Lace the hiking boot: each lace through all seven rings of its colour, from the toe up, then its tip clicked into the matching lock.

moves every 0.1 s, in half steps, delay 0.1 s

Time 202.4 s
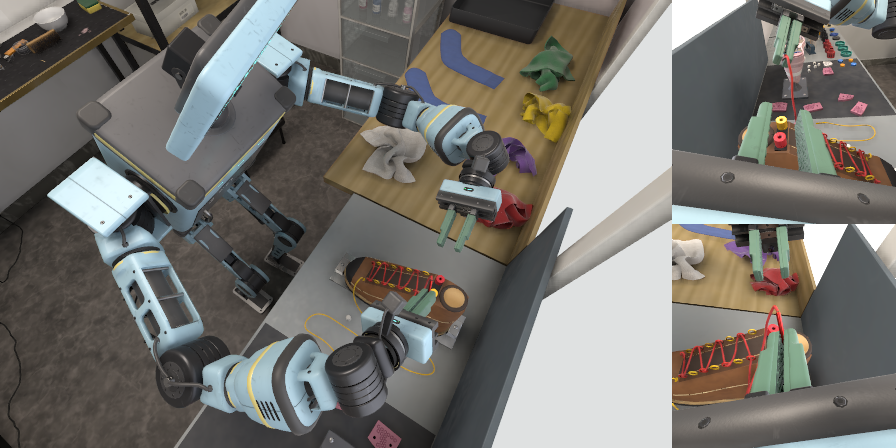C560 R534649297563541566577456454003e431661269 L546651321455522413420533550024e532664431

R532526552523494498500 L488506478
R522518536516496499500 L488506476
R512510520509498500500 L490504479
R504506509504498500500 L492504485
L495502488
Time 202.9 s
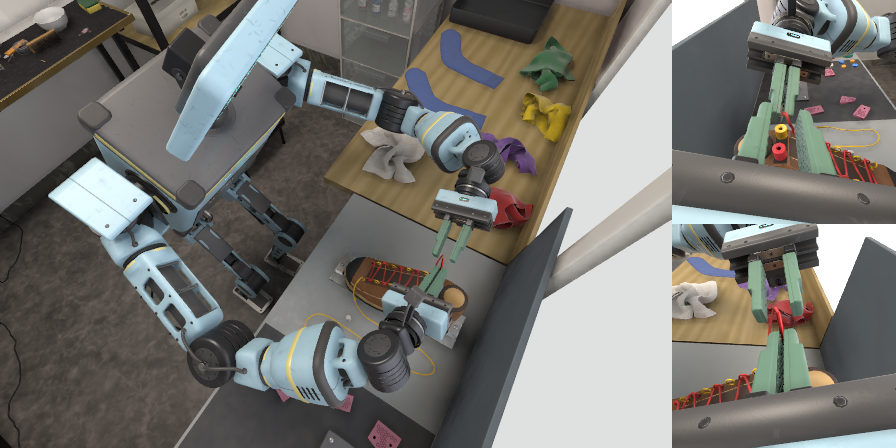C560 R543656311559524577580466450003e438668276 L543652316455522413420533550024e531665427

L496502494
L499500497
hold
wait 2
L499498502
L499496502
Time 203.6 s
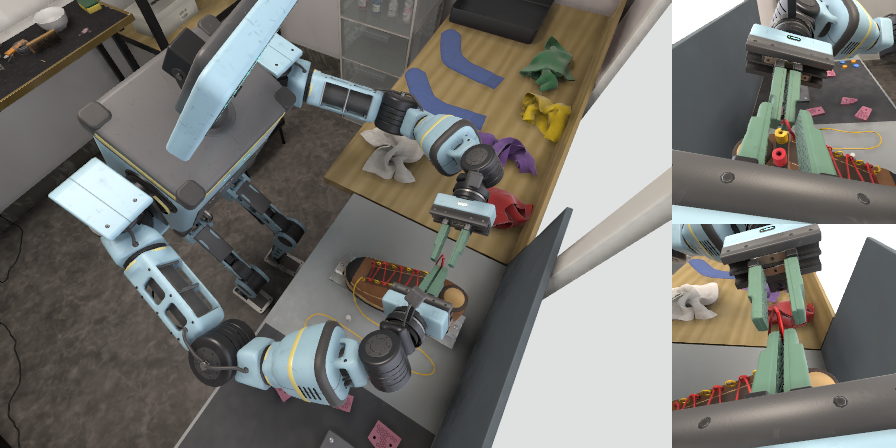C560 R543657311559523578580467450003e439668277 L542653314455522413420533550024e531665426

hold
L500498500
L500500500500500500476
hold
hold
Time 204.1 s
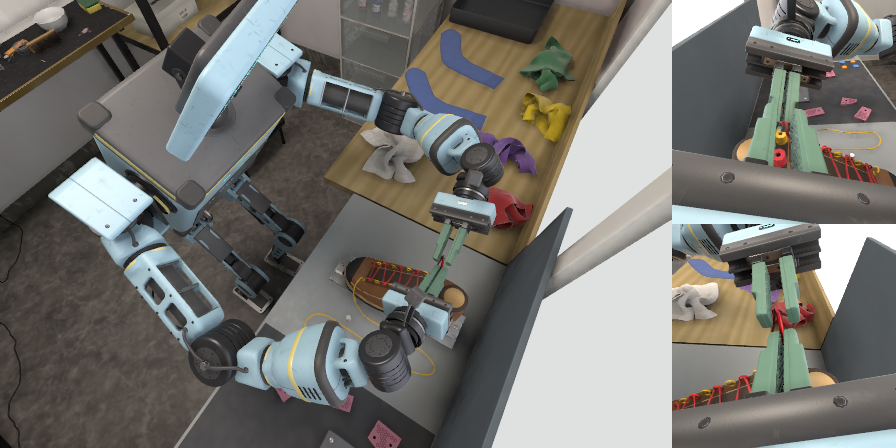C560 R543656311559523578580467450003e439668277 L542652314455522413420533550007e531665426

L500500500
R499500502500500500515
hold
R500500500
hold
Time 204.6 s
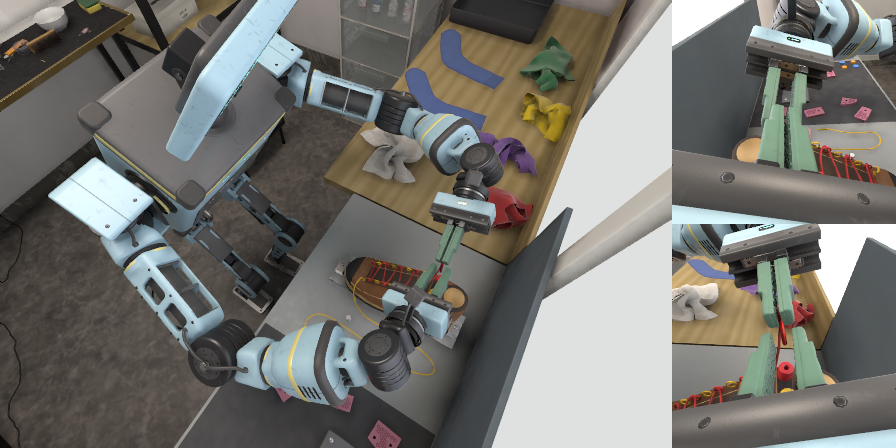C560 R543656311559523578580467450018e439668277 L542652314455522413420533550003e531665426

hold
R496500494
R489500486
R481502475495502502500 L500502500504498500500
R475506469489504504527 L501504498511494501500
R471508474481508506500 L502506496520488501500e508470511
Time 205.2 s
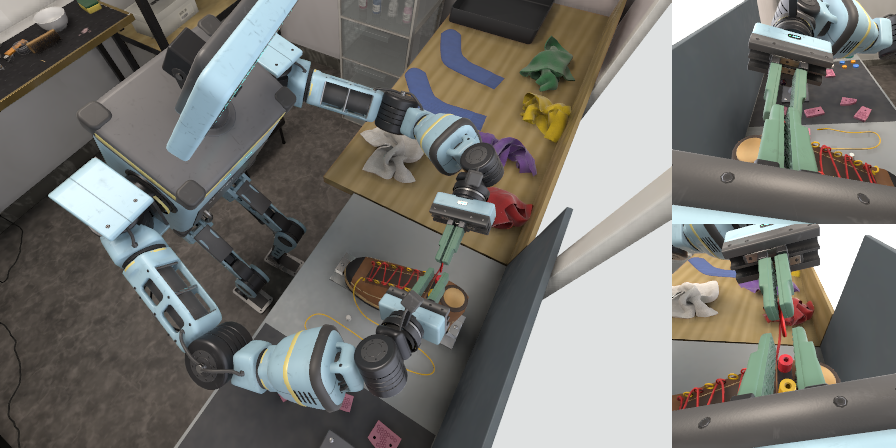C560 R541657308559525577580466450018e436668275 L542652314456523413419532550003e531664426

R468512479473512509500 L503508495527484500500
R468512484468514511500 L504508496530482502500
R470514485465514511500 L503510495533482501500
R470514485468514511500e468464470 L504510496533482501500
R471512486470514510500 L503510495531480500500
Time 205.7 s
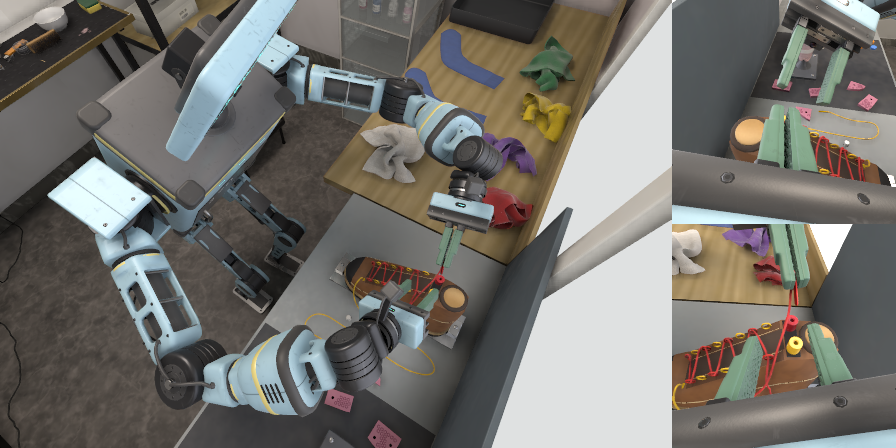C560 R533660303563547561577460450045e427663266 L543655313468543416412520544003e533654427

R477508488476510508500 L504510493531480500500
R486504493484506505500 L504508493533482501500
L504510493533482501500e490446470
L503510495532482503500
L503512495530482502500
